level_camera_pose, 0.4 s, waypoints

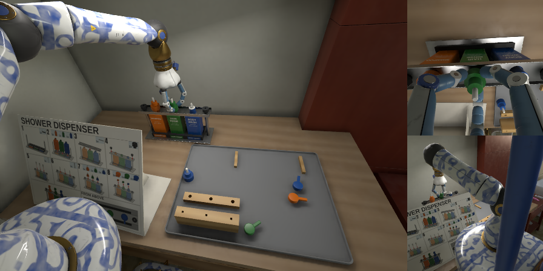R -154 388 605, 0 100 0, 71 0 -70, 29, tips 0 -22 146, 20 5 145, -17 17 146. Base. Camera 538, -6 68 73, 100 9 0
R461597401500600500571500430029t500500500i500500500m500500500 B500500500

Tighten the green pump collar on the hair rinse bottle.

R461596401501600500578499437014t501515493i473505489m512475488
